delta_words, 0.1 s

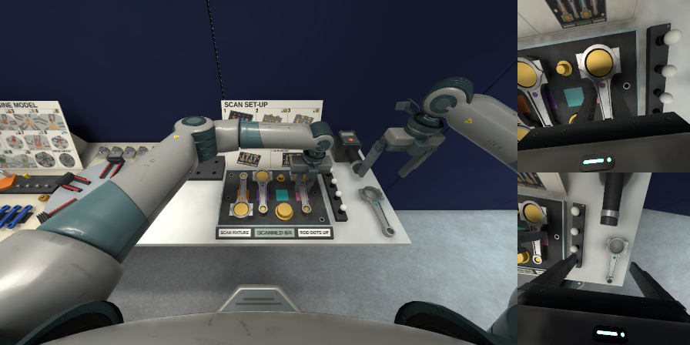R 415 447 371, 0 100 0, 100 0 0, 128. L 174 576 396, 0 100 0, 100 0 0, 32. Base. Head 0 50. Camera 601, 0 77 64, 100 0 0

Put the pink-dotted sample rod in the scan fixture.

R right 0 L right 0 tipaway 0 open 14 B500500500 E499500
